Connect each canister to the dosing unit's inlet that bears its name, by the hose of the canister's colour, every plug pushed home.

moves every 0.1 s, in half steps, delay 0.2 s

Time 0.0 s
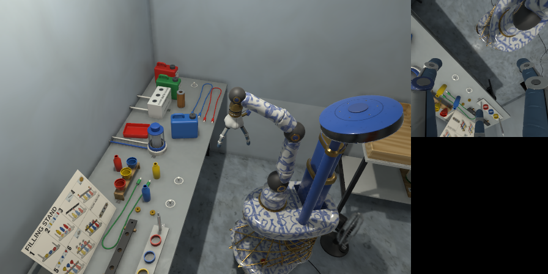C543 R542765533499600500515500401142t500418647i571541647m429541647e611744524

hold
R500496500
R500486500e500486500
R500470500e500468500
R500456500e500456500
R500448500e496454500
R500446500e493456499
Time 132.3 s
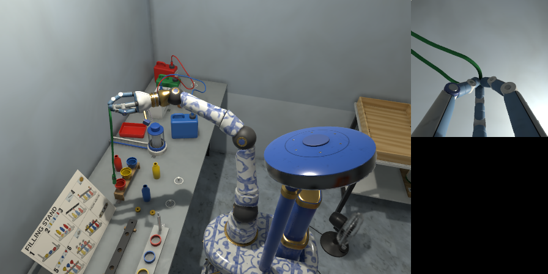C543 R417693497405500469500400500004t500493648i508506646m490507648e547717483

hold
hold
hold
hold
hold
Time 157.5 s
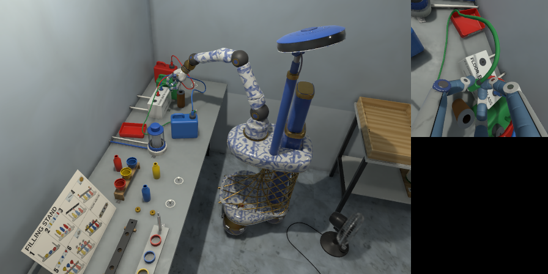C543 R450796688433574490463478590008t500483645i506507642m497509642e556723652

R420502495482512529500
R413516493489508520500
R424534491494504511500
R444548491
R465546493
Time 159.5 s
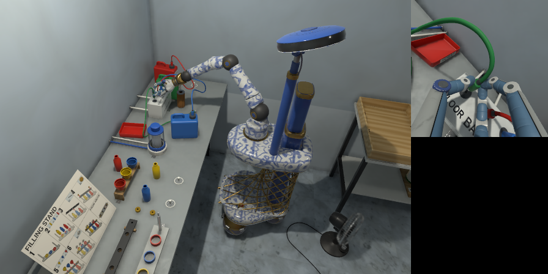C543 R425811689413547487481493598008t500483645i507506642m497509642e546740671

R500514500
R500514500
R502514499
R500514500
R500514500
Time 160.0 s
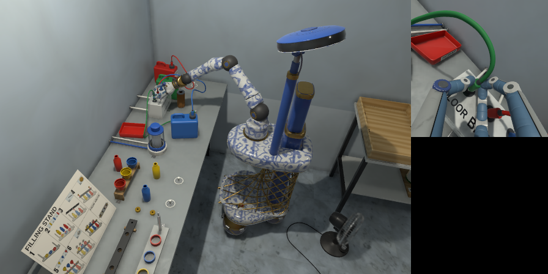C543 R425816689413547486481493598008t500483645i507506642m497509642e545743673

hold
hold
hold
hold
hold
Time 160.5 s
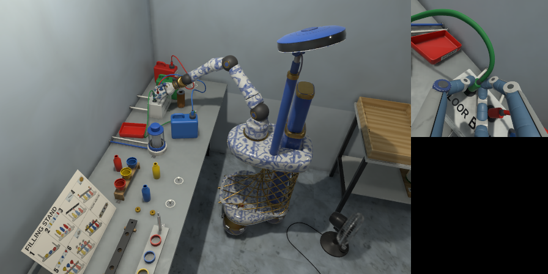C543 R426816688412546486481493598008t500483645i507506642m498509642e545744674

R498520501498500496500
R500532500497500497500
R499534498497500497500
R500540500496500495500
R496538502495500493500m529474460
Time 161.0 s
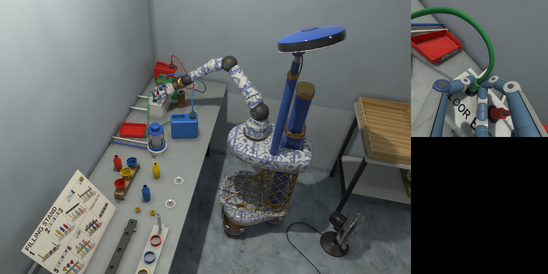C543 R426818688412546485481495598008t500483645i509506642m499509641e545745675

R497534503
R497522503500500496500
R497512503506502498500
R497510503
R497510503504500498500
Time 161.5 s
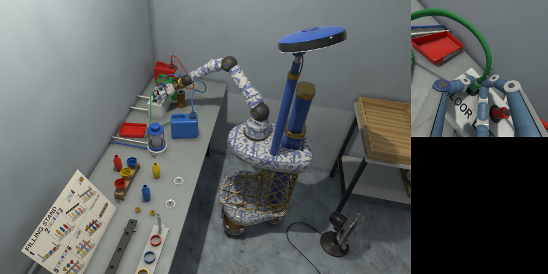C543 R426818688413546484481497598009t500483645i510506642m501509641e544745675

hold
hold
R499504507496500500500
R499500509488500503500
R499500509
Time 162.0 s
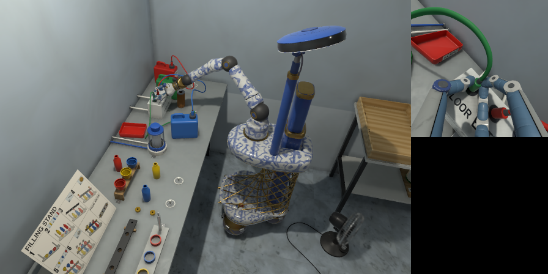C543 R426818688413546484481497598008t500483645i509505642m500509641e545745675

R500500506496502502500
R500508504497502499500
R499516503
R499524503499500498500
R499530503498500496500
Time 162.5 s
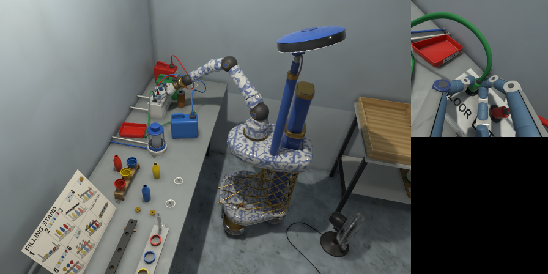C543 R426818689412544482481502598008t500483645i509505642m500509641e545746676

R499538503m528475461
R497542503498500494500
R497536503496500495500
R497532503
R497520503503502497500
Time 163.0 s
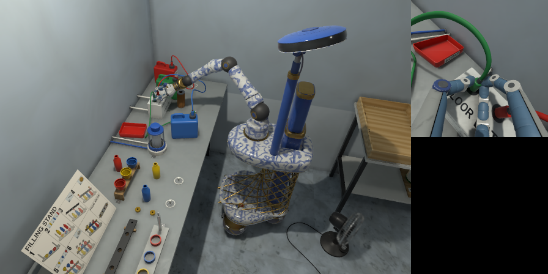C543 R426819689412544480480505598009t500483645i511505642m502509640e544747677

R497506503508502499500
R497504503
hold
hold
R499502503504500498500t500535475i464480465m526479467
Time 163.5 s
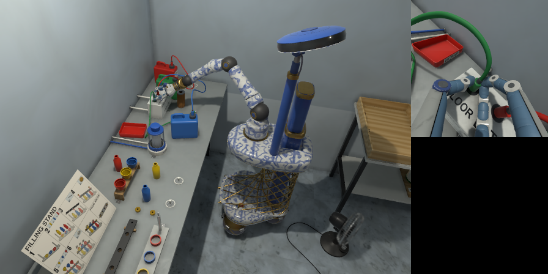C543 R426819689412544482481503598009t500483645i510505642m502509640e545747677

R499500503t500520488i480489485m511489487
R499500503t500499499i503502501m489503503
R502498504t500491502i513507504m479508506
R519486509t500491502i515508505
R539474514503498497500t500492502i514507504m482503505
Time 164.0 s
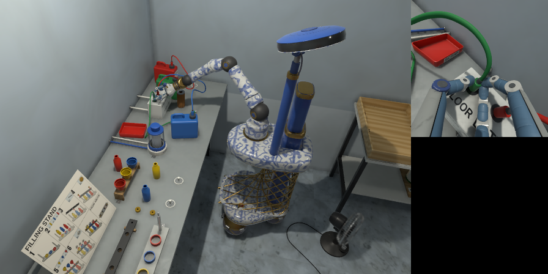C543 R426819689412545482481502598012t500481645i510507643m498510641e545746676

R551470513509492481500t500497500i505503501m488499502
R552472506518488460500m495498501
R550476501524486449500t500501500i499499500m499499500
R550480496527484445500t500501500
R551488492527484445500
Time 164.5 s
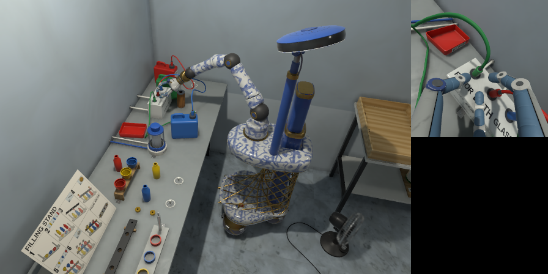C543 R437813691423561482475497597038t500473646i524514647m476513647e548738670

R549492488527484445500i499500500
R550496485528484447500
R550500485527484445500
R552506485527486445500
R550512485529486444500
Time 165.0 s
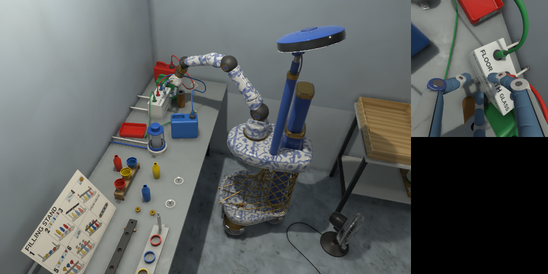C543 R451812689460591491458490590037t500474647i523513647m477513647e542732653

R552516489528484447500
R553522493528484447500
R556532498528484447500
R559544506525484450500
R566562518518490464500
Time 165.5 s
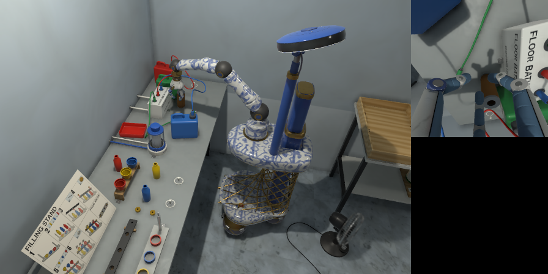C543 R466816687504599512442492581037t500474647i523513647m477513647e534736643

R570576527510494478500
R564580527
R548574521
R530558514
R516542506
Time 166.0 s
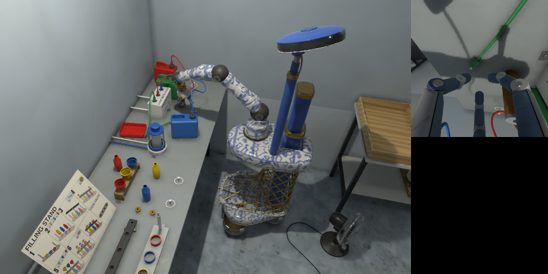C543 R482834692525594524436497577037t500474647i523513647m477513647e529740639

R507522501
hold
hold
hold
R499502498503500497500
R500504496506500493500
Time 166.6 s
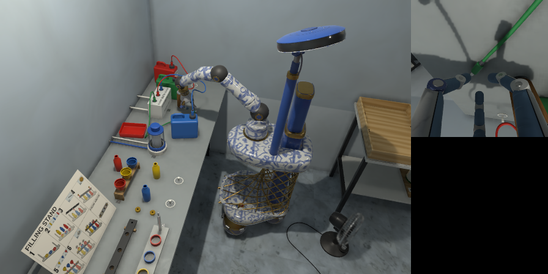C543 R486841694525594524436497577037t500474647i523513647m477513647e528741640

R500508494506498489500
R500512496507498486500
R500518496509498485500
R502524495510500487500
R500526496508500492500
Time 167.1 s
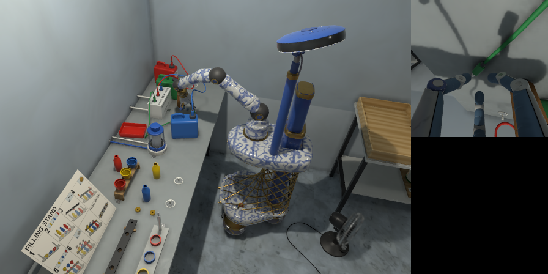C543 R486843693531591528435499576037t500474647i523513647m477513647e525744638

R501526497
R502522499
R500516500t500503500i497498500m503498500
R500512500t500505500i495497500m505497500
R500512500t500505500
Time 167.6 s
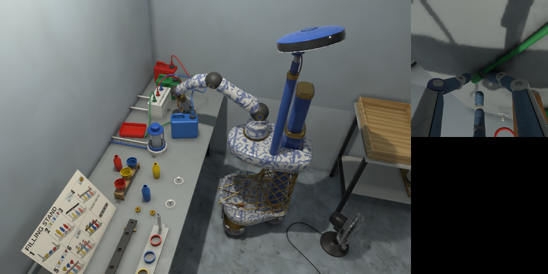C543 R486849692537587533435499576037t500474647i523513647m477513647e521750636

R500512500t500505500i496497500m505497500
R500512500t500505500i497497501m505497500
R503514501t500505500i498498501m505497500
R503514501t500501500i499498502m505497500
R503514501i505501502m505497500
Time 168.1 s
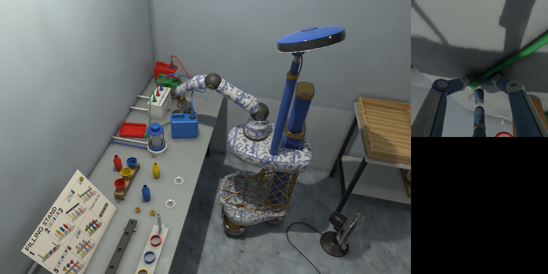C543 R486852692536587533435498576019t500481647i512509645m484509647e520751636

R503514501t500510496i496495498m511494494
Rt500526485i478484482m529483477
R503512501t500539472i465476462m541476455
R502494504t500541468i463475455m539474452
R502474504t500540469i465476457m535474456
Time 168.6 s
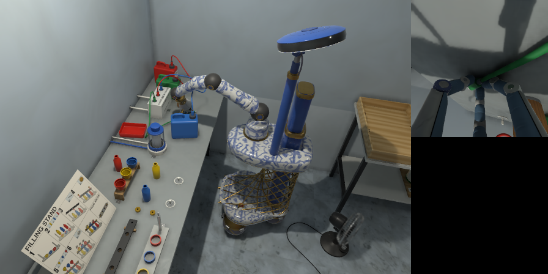C543 R486853692536587533435499576011t500482646i507508644m491508645e520752636

R501450502t500538472i466476461m533475460
R500434500t500533477i470479469m529477468
R500424500t500530481i474481475m525479474
R500424500
R500450500
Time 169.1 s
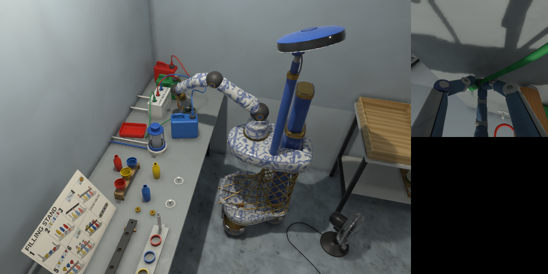C543 R486844692536587533435499576008t500483645i506508643m496509643e523747636

R500482500t500534477i470479469m529477468
R500498500t500530481i474481475m525479474
hold
R497496499
R488482497
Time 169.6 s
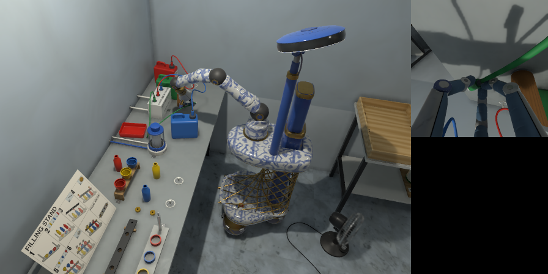C543 R486834692536587533435499576008t500483646i506508643m496509643e526742635

R478464494
R466440491499502503500
R457422490497504508500
R456414493493506520500
R462414497492510532500t500534477i470479469m529477468
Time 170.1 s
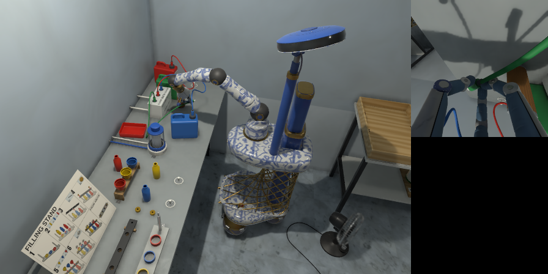C543 R482827691536587533435498576008t500483646i506508643m496509643e526742635

R468418502491512536500t500537473i467477463m532475462
R472420505490512539500t500539469i465475457m534474456
R474422511489514541500t500538472i466476461m533474460
R480422515489514541500t500533477i470479469m529477468
R483426520489514541500t500533478
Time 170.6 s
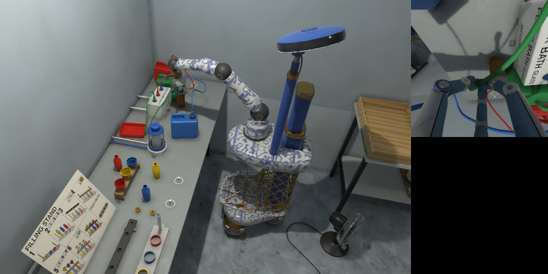C543 R471805690514596524443488581008t500483645i506507643m496509643e534734638

R484430524490514543500t500536474i467477464m532475463
R486434530490514543500t500539469i465476457m534474456
R488436533490514543500
R489442541490514543500t500539470m534474457
R490450548488514544500
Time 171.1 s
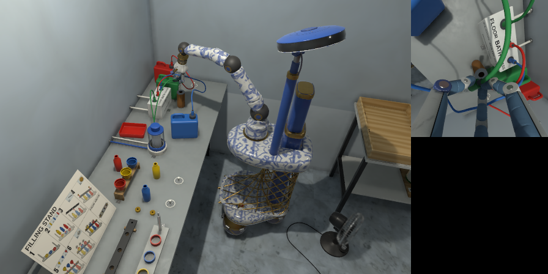C543 R465784696476596514463477590008t500483645i506507643m496509643e549724642

R489460557488512544500
R489468561488512544500
R490478569491514545500
R492486573490514543500
R491496577490514543500
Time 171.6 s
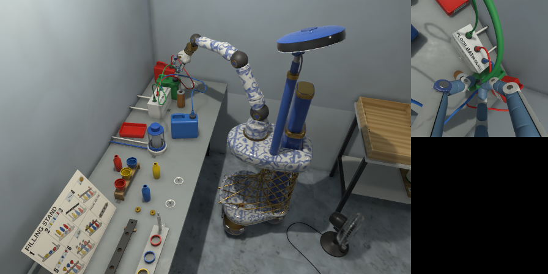C543 R462773708446584510481477595008t500484645i506507643m496509643e556722647

R492508579490514543500
R494520578490514543500
R493534577490512539500
R492556568494508526500
R488576559497504514500
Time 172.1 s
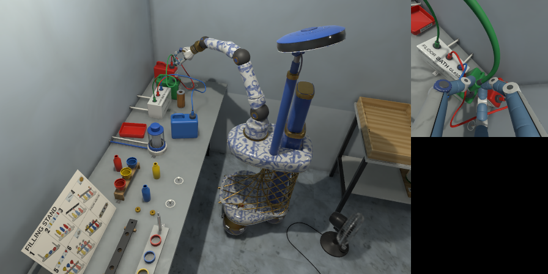C543 R459772728420559512502482598008t500484645i506507643m496509643e559724658

R481578538
R476570521
R479552507
R484536504t500537472i466476461m532474460e482518510
R492518501
